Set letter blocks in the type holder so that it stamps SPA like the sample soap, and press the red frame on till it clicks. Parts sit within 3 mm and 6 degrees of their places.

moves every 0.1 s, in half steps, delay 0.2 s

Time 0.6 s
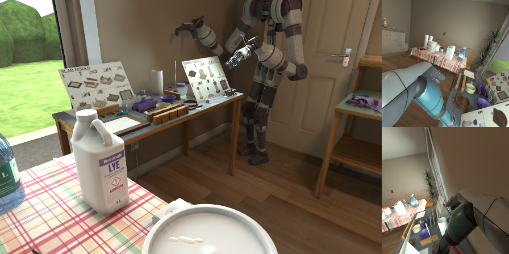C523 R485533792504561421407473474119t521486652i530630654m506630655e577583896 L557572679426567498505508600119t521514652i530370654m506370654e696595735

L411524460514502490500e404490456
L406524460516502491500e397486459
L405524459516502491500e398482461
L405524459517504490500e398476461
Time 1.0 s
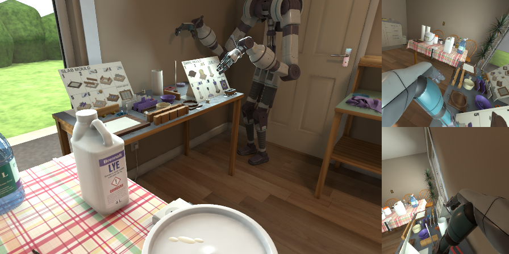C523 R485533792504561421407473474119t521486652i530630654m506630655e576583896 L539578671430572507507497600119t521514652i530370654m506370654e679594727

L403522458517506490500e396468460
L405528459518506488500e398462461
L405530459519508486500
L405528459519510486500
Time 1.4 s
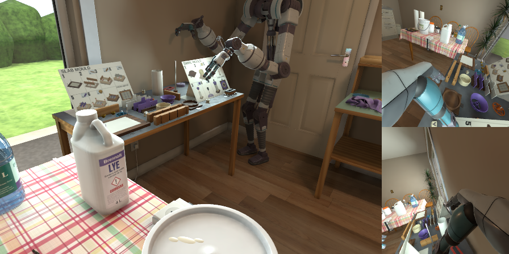C523 R485534792504561421407473474119t521486652i530630654m506630655e576583896 L518584663437575520510483598119t521514652i530370654m506370654e656588718

L405528459517510485500
L405528459513508487500
L405526459510504490500
L411522460508502491500
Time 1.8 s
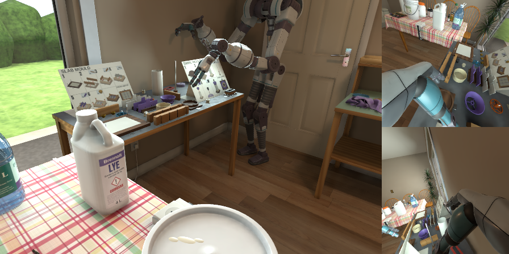C523 R485534792504561421407473474119t521486652i530630654m506630655e576583896 L498590654447577536515467593119t521514652i530370654m506370654e633577709

L419516466506500495500
L438512474503500495500
L459510482501500496500
L476506489
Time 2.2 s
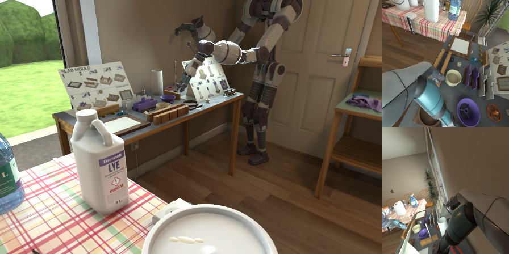C523 R485534792504561421407473474119t521486652i530630654m506630655e576583896 L479595647453577543515459590119t521514652i530370654m506370654e611560705

hold
L500500500500498500500
L502500501
hold
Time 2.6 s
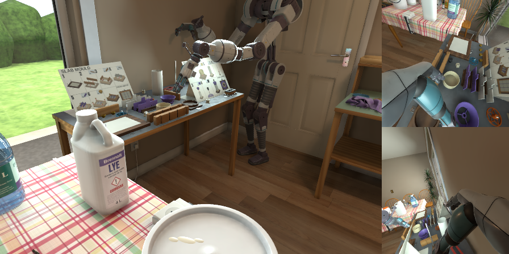C523 R485534792504561421407473474119t521486652i530630654m506630655e577583896 L475596645454578543515459590119t521514652i530370654m506370654e604553704

E509500
E531499
E563498
E596498
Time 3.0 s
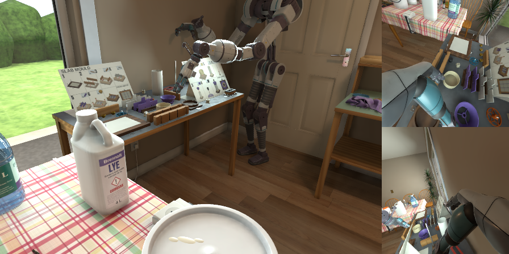C523 R485534792504561421407473474119t521486652i530630654m506630655e576583896 L475596645454577543514459590119t521514652i530370654m506370654e604553704

E623497
E640497
E644496
E636497
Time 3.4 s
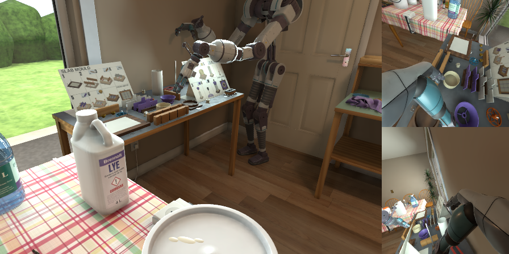C523 R485534792504561421407473474119t521486652i530630654m506630655e576583896 L475596645454577543514459590119t521514652i530370654m506370654e604553704

E616497
E586498
E550499
hold
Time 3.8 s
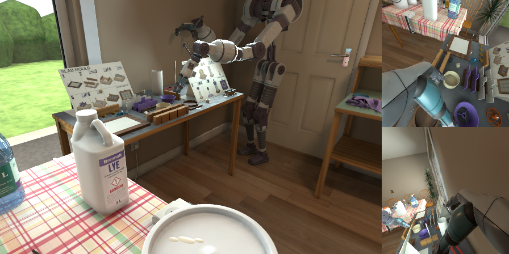C523 R485534792504561421407473474119t521486652i530630654m506630655e576583896 L475596645454577543514459590119t521514652i530370654m506370654e604553704

hold
hold
hold
hold
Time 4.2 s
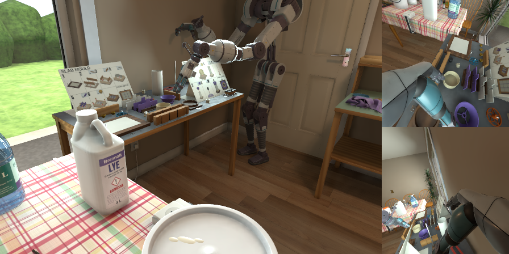C523 R485534792504561421407473474119t521486652i530630654m506630655e576583896 L475596645454577543514459590119t521514652i530370654m506370654e604553704

hold
E498500
E483500
E457501
E424503
E393504
E369505
